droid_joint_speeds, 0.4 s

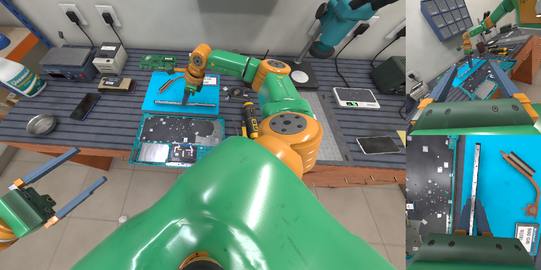R joints 58 56 -63 85 -100 69 -21, 442 -228 798, 24 25 -94, 70 -71 0, 10. L joints -1 53 5 104 -42 76 -96, 318 119 970, 11 -99 -7, -95 -8 -31, 80. Torso joints 733. Camera 99 -40 1279, 31 -27 -91, -65 -76 0

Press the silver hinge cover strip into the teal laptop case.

[-0.07, 0.22, -0.12, 0.76, -0.18, -0.07, 0.61, 1.00, 0.01, 0.00, -0.01, -0.01, 0.00, 0.00, 0.00, 0.00, 0.000]
